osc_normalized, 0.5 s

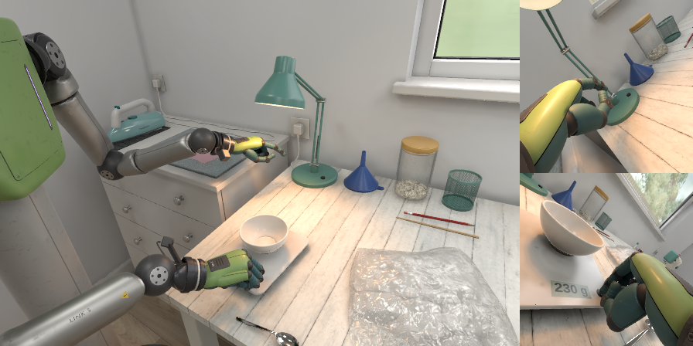R 505 -122 777, 46 12 -88, 85 22 48, 0, tips 22 44 81, 17 51 122, 6 44 75, -10 40 67, -22 38 60. L 592 250 872, 46 14 -88, -84 -27 -48, 0, tips 33 -78 95, 29 -110 121, 5 -41 64, -10 -38 58, -22 -38 55. Camera 501 -595 1306, 7 88 -48, 99 -12 -7

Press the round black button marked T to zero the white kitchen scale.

[-0.006, -0.013, 0.289, 0.018, -0.032, 0.002, 1.00, 0.000, 0.000, 0.000, -0.011, 0.039, 0.028, 0.000, 0.000, 0.000, 0.000, 0.000, 0.000, 0.000, 0.000, 0.000, 0.000, -0.001, 0.000, 0.000, 0.000, 0.000, 1.00, 0.000, 0.000, 0.000, 0.000, 0.000, 0.000, 0.000, 0.000, 0.000, 0.000, 0.000, 0.000, 0.000, 0.000, 0.000]
